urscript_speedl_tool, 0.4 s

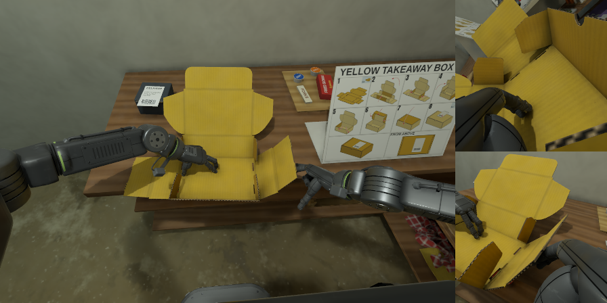R 175 512 261, -54 83 -11, -15 3 99, 81, tips 13 -10 103, 19 85 105, 6 89 105, -8 34 56, -18 33 50. L -89 588 360, 4 100 2, -99 4 -16, 81, tips 13 12 103, 20 -89 104, 5 -89 105, -8 -33 56, -17 -32 51. Base. Head -5 53. Camera 1420, 0 80 60, 100 0 0

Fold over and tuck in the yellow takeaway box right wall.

speedl(in_tool([0.084, 0.029, 0.060, -0.82, 0.25, 0.20]), a=5) # right
rq_move(0) # right
set_thumb([0.000, 0.000, 0.000]) # right
set_index([-0.002, -0.005, 0.003]) # right
set_middle([0.000, 0.000, 0.000]) # right
set_ring([0.000, 0.000, 0.000]) # right
set_little([0.000, 0.000, 0.000]) # right
speedl(in_tool([0.000, 0.000, 0.000, 0.00, 0.00, 0.00]), a=5) # left
rq_move(23) # left
set_thumb([0.000, 0.000, 0.000]) # left
set_index([0.000, 0.000, 0.000]) # left
set_middle([0.000, 0.000, 0.000]) # left
set_ring([0.000, 0.000, 0.000]) # left
set_little([0.000, 0.000, 0.000]) # left
set_base([0.000, 0.000, 0.000])
set_head([0.00, 0.00])
